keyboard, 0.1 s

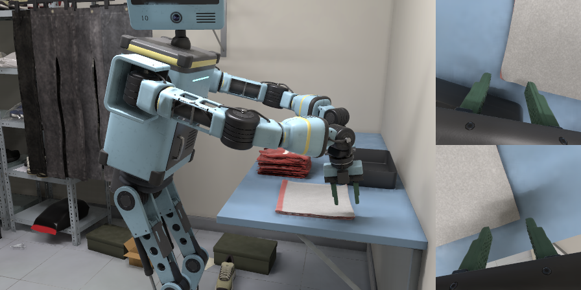R 399 474 1168, 20 98 6, 94 -18 -29, 50. L 466 473 1437, 12 98 -18, -95 17 26, 50. Base. Camera 1361, 0 25 97, 100 0 0

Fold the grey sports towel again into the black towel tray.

L> a1 r1 s1
